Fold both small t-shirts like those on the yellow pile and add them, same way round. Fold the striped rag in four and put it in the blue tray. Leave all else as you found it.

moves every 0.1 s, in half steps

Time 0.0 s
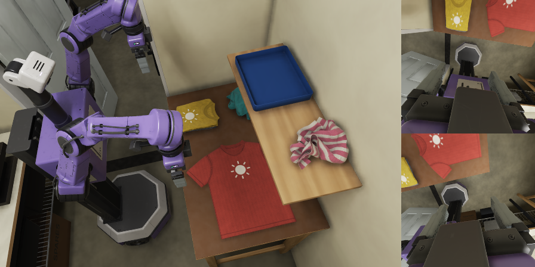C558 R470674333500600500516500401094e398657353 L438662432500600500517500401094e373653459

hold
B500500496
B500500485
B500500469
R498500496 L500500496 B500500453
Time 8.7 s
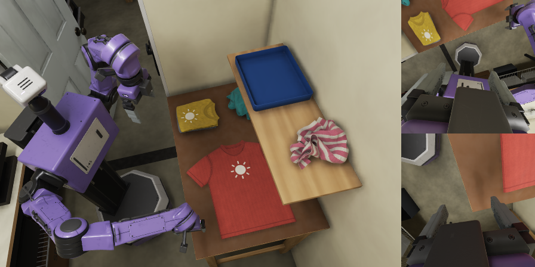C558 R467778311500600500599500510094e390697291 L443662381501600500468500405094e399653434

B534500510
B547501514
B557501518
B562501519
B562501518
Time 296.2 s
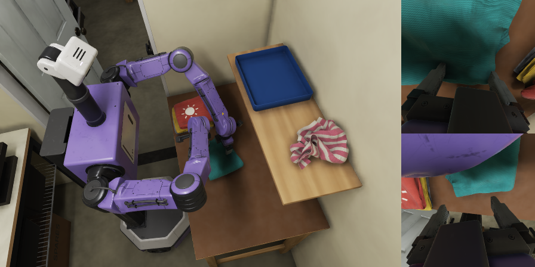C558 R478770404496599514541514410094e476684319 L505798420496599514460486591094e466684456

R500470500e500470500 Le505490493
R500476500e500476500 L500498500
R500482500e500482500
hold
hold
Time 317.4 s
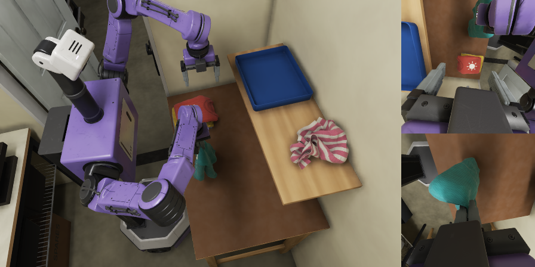C558 R481735383509600501596491525007e464656303 L487674416500600500401500487094e424630469

R500488504494468501500
R501486506494462501500
R502486504496460500500
R502486504496460500500
R502486504494460501500
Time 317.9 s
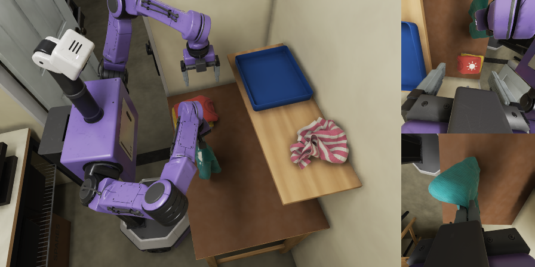C558 R482732384508600499585493552007e465658303 L487674416500600500401500487094e424630469

R501486506494460501500e509512504
R501486506494460501500
R500488504494460501500
R502488504496460500500
R502488504496466500500
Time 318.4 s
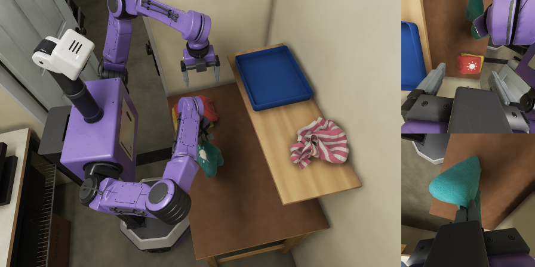C558 R482729385508600497565497576007e467660305 L487674416500600500401500487094e424630469

R502490504497474499500
hold
hold
R500500500500498500500
hold
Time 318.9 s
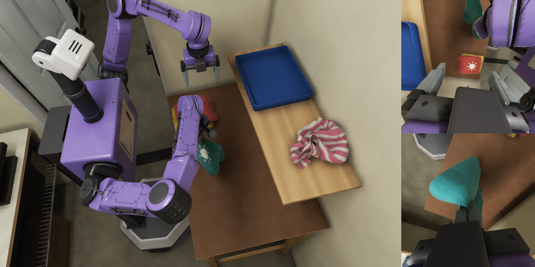C558 R482728386508600497558498581007e467660305 L487674416500600500401500487094e424630469

hold
hold
B500500503
B500500511
B500500525
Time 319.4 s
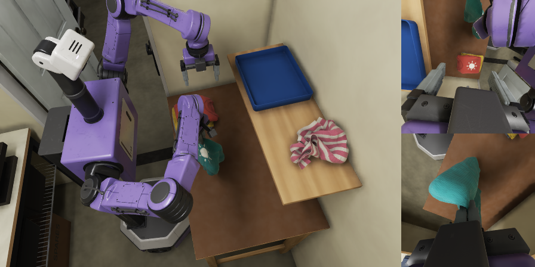C558 R482728387508600497556497583007e468660306 L487674417500600500401500485094e423630470

B500500539
L498500505 B500500552
R498500505 B500500562
B500500571
L496500502 B500500576
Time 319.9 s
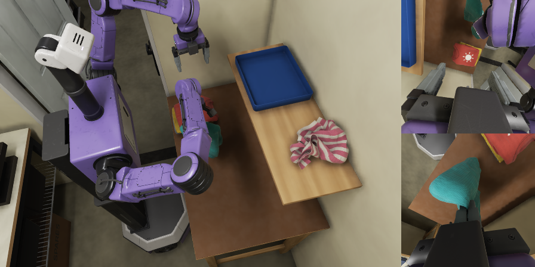C558 R479728408509600499538498592007e481660323 L478674438500600500406500465094e406630476

R498498501 B500500580
B500500580
B500500578
B500500573
B500500566
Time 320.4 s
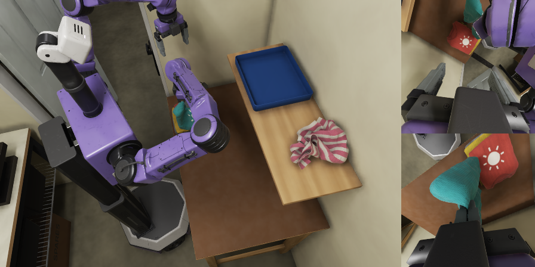C558 R469728433509600501512498599007e494660353 L459674462500600500419500441094e380630479

B500500556
R501500497 B500500544
L503498496 B500500531
R503500496 B500500517
hold
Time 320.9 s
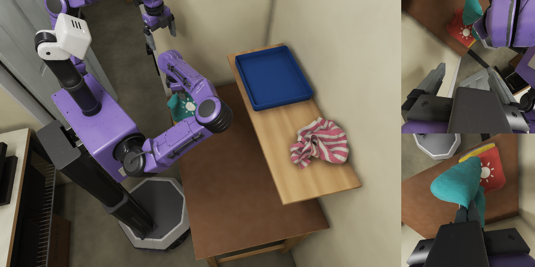C558 R463728443509600502500498600007e497660369 L449674471500600500427500432094e366630477

R503500496 L503500496
hold
hold
hold
hold
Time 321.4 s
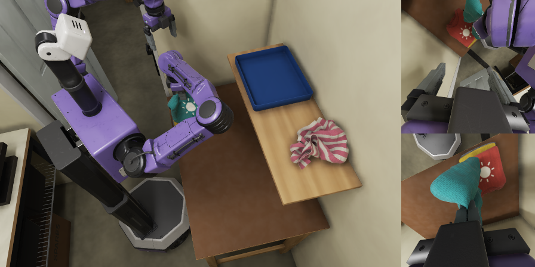C558 R463728443509600503500498600007e498660368 L450674470500600500427500432094e367630477

hold
hold
hold
hold
hold
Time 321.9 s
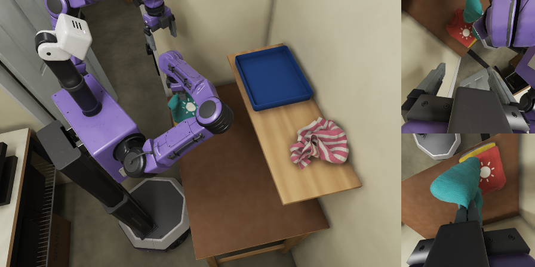C558 R463728443509600503500497600007e498660368 L450674470500600500427500432094e367630477

hold
hold
hold
hold
hold
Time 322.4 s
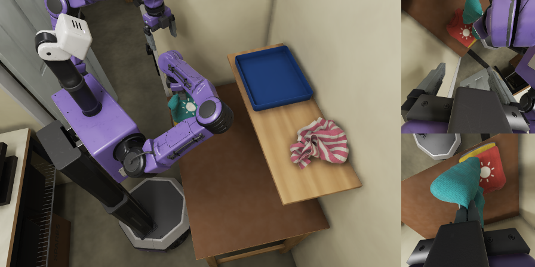C558 R463728443509600503500498600007e498660368 L450674470500600500427500432094e367630477

hold
hold
hold
hold
hold
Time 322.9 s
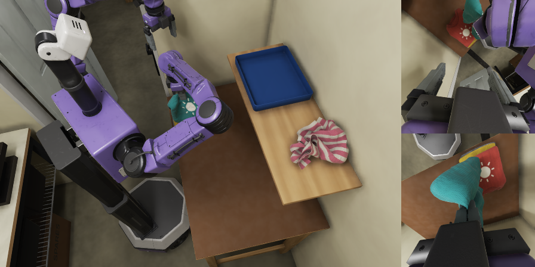C558 R463728443509600502500498600007e498660368 L450674470500600500427500432094e367630477

hold
hold
hold
hold
hold
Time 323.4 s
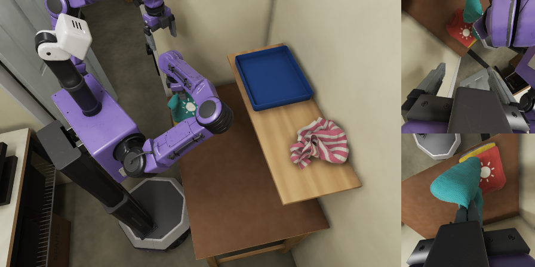C558 R463728443509600502500498600007e498660368 L450674470500600500427500432094e367630477

hold
hold
hold
hold
R505500504500492500500
R507500510499484498500
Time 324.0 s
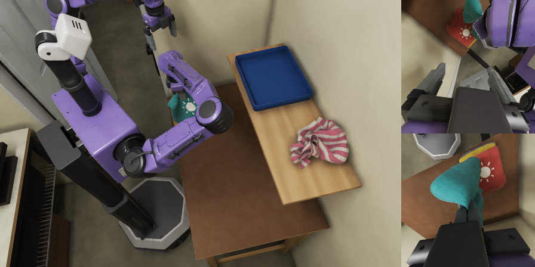C558 R463728443509600503499498600007e498660369 L450674470500600500427500432094e367630477

R514500518496474497500
R518500522496466497500
R521500527496462497500
R523500526496460497500
R523498526495460496500e504524520
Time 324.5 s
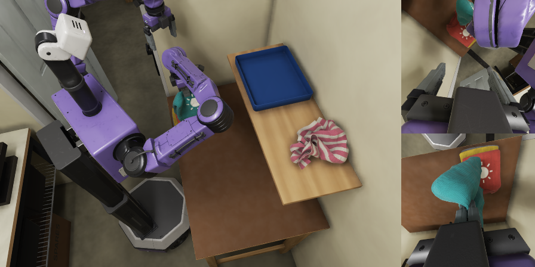C558 R467728448510600502474501597007e498664372 L450674470500600500427500432094e367630477

R523500526495460496500
R522500529495460496500
R522500529496460497500
R521500527496458497500
R521500527498458496500
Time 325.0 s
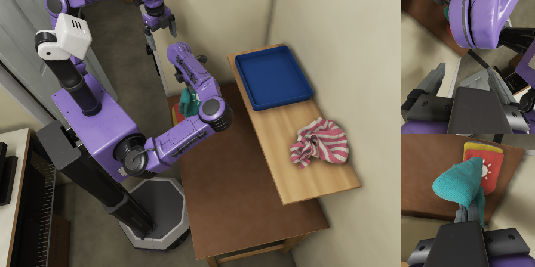C558 R472728454511599502445505583007e499669376 L450674470500600500427500432094e367630477

R523500526497460495500e500526518
R523500526495460496500
R522500524495460496500
R522502524495460496500
R523502522494460494500
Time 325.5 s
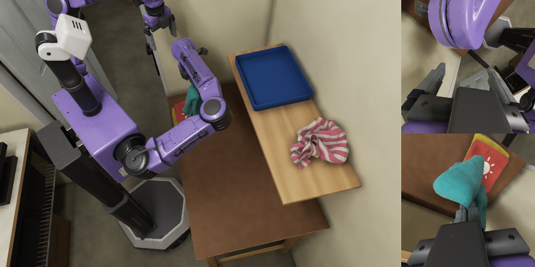C558 R477729460514599502422509562007e499674380 L450674470500600500427500432094e367630477

R525504521494460494500
R526504518494460492500
R526504520494462492500e499524514
R526504520494462492500
R524506519494460494500
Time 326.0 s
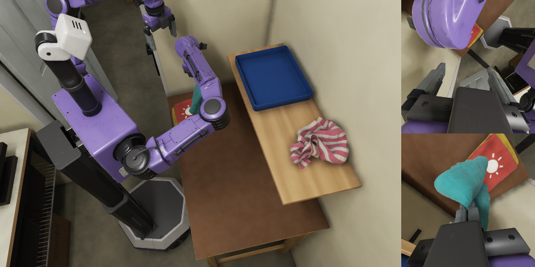C558 R483730465518598502408516535007e498678383 L450674470500600500427500432094e367630477

R524504519494460494500
R524504519494460494500
R526504520494462492500
R526504520494460492500e498526513
R526504520494460492500
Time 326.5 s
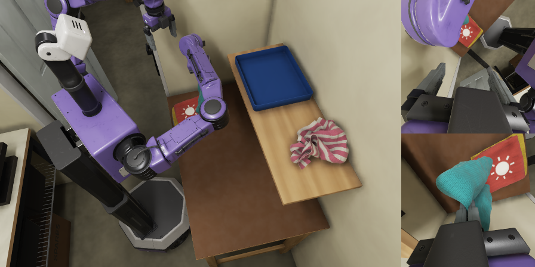C558 R489731469522597503403522504007e497682386 L450674470500600500427500432094e367630477

R524504519494462492500
R522502516494468494500
R516502512495476496500
R508500507498486496500
hold
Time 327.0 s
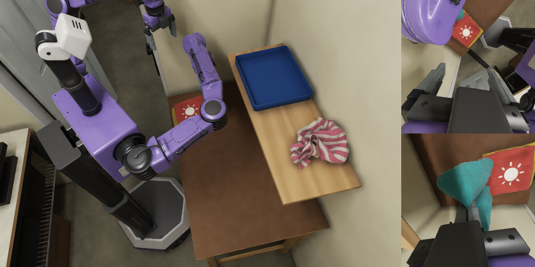C558 R493732473525597505405526481007e497686388 L450674470500600500427500432094e367630477

hold
hold
hold
R500500500
hold
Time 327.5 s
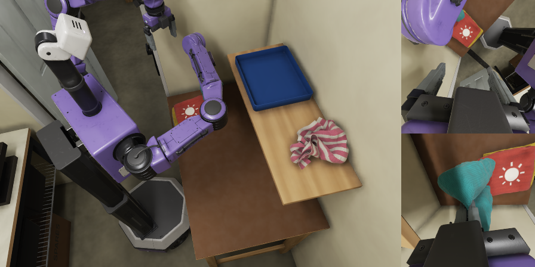C558 R493732473526596505406526480007e497686388 L450674470500600500427500432094e367630477

hold
hold
hold
hold
hold
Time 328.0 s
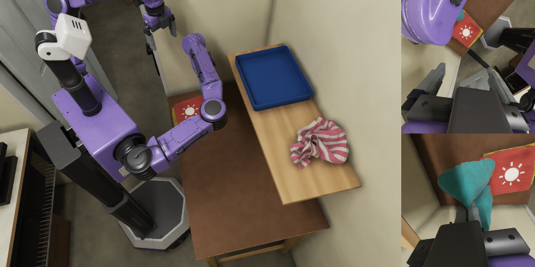C558 R493732473526596505406526480007e497686388 L450674470500600500427500432094e367630477

hold
hold
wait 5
Re501514502
Re501526502
Re500534504
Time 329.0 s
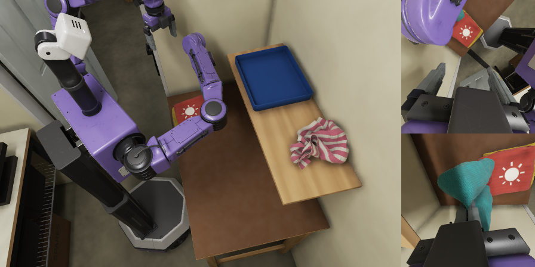C558 R493732473526596505406526480007e497688388 L450673470500600500427500432094e367630477

R503504501
R509508504
R518516508e497520504
R524520512
R522528511501498497500
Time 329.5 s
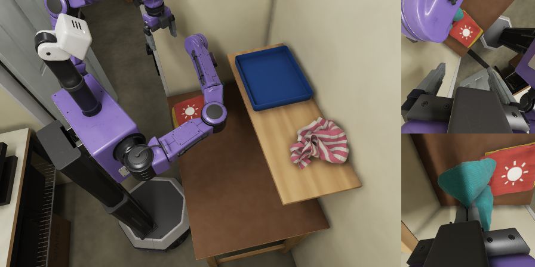C558 R496734474526596505406526480007e496693389 L449674470500600500427500432094e367630477

R514532509502498495500
R502536504
R495538498502500495500
R486536496502500492500
R479532495503500489500e501520497
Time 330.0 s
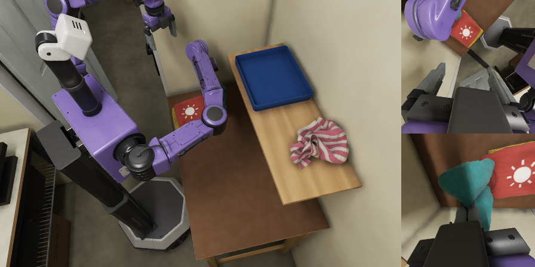C558 R497742475530595506407530480007e496697389 L450674470500600500427500432094e367630477

R474526494502500487500
R468524492502500487500
R468520490503500485500
R466522491503500485500
R468520490503500485500
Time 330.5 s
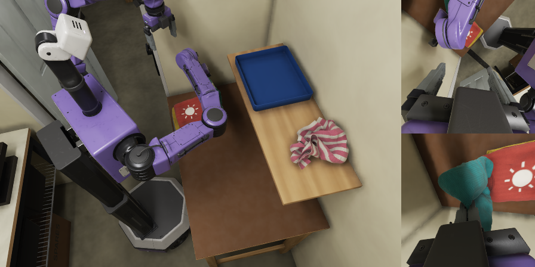C558 R490748473540591509411541481007e496699389 L450674470500600500427500432094e367630477

R468522492501500486500
R468520492503500485500e493508508
R467520493503500485500
R466520491503500485500
R466522491503500485500
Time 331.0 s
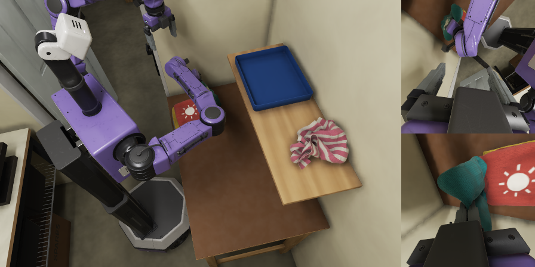C558 R483752471550586511416551482007e494700391 L450674470500600500427500432094e367630477

R468522492503500485500
R468520492503500485500
R468520492503500485500e486506516
R466520491503500485500e482508521
R466522491501500486500
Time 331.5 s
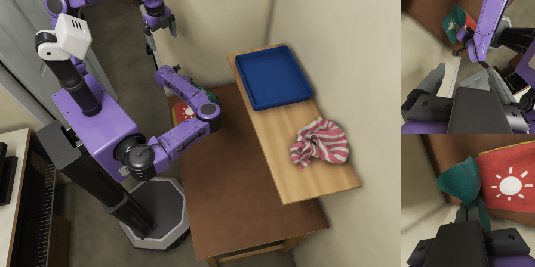C558 R475757469560579513423561484007e491701395 L450674470500600500427500432094e367630477

R467520493501500486500
R468522492503500485500
R469522494503500485500
R469524494504500486500
R471526493502500487500
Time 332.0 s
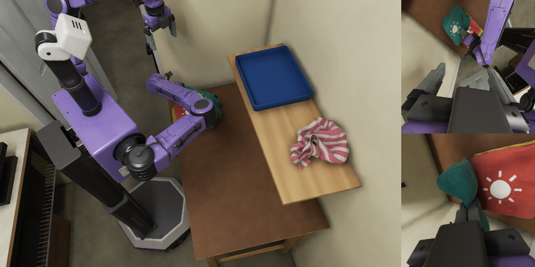C558 R468762468569571514430570485007e486701401 L450674470500600500427500432094e367630477

R470526491504500486500e475516520
R470526491503500485500e471514522
R471526493503500485500
R469526494501500486500
R469526494502500487500
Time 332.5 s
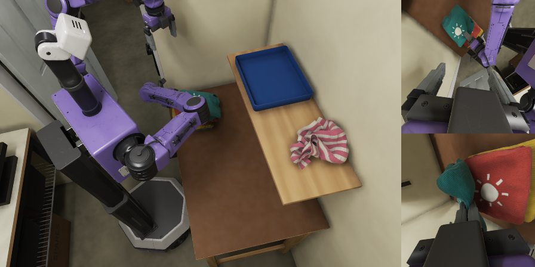C558 R462769466576563516438578487007e479704406 L450674470500600500427500432094e367630477

R468524492502500487500
R470526491504500486500
R471526493504500486500e461516521
R471528493502500487500e466528513
R471528493502500487500e465532512
